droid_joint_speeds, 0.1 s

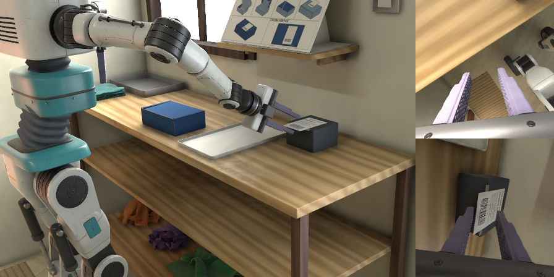R joints 81 84 -119 100 -18 -22 24, 549 -520 891, 86 -11 -50, 50 -6 86, 38. L joints 72 61 -68 128 89 -101 35, 346 245 969, -3 0 -100, -50 -87 1, 46. Torso joints 396. Base. Camera -541 -1432 1350, 60 73 -33, 75 -65 -6

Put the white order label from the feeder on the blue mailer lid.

[0.00, 0.00, 0.00, 0.00, 0.00, 0.00, 0.00, 1.00, 0.00, 0.00, 0.00, 0.00, 0.00, 0.00, 0.00, 0.64, 0.000, 0.000, 0.000, 0.00]
